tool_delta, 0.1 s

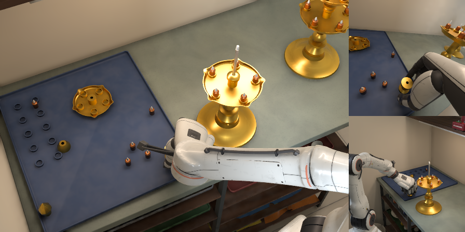R -15 1148 671, -28 95 11, 31 -2 95, 27, tips 21 33 177, 21 101 179, 9 61 105, -14 57 94, -30 56 84. Base. Camera 1182, 0 82 57, 100 1 0

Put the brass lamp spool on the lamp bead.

R500500500500500501492t500505500i500493499m500500500r500500500l500500500 B500500500
